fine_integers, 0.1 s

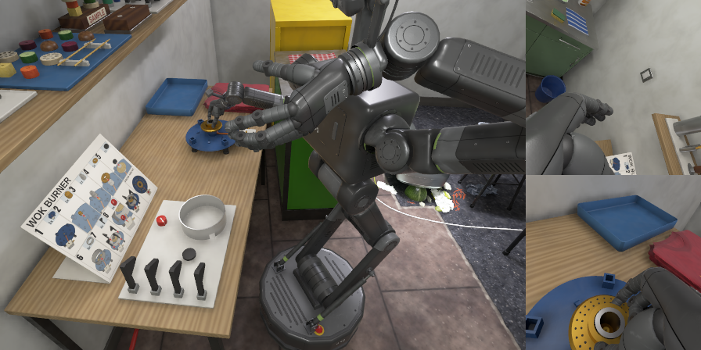R 236 -617 116, 39 0 -92, 0 -100 0, 29, tips 15 16 124, 14 77 125, 6 45 62, -11 43 56, -22 41 51. L 378 217 684, 68 -72 -16, -63 -68 37, 96, tips 15 12 123, 21 -106 124, 4 -106 125, -13 -107 122, -28 -104 102. Base. Camera 527 593 901, -30 -67 -68, -91 42 -1
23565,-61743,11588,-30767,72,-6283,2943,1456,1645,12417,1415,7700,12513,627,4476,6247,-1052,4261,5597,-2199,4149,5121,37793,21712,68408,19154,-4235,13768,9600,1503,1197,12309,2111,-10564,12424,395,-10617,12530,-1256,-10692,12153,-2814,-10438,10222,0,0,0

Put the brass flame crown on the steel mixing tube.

23592,-61694,11247,-30730,106,-6191,1465,1556,2845,12217,1615,6500,12313,628,4427,6273,-1073,4286,5561,-2134,4073,5143,37802,21685,68419,19166,-4232,13756,9600,1502,1195,12310,2112,-10563,12425,394,-10616,12531,-1257,-10692,12153,-2815,-10438,10222,20,-3,1
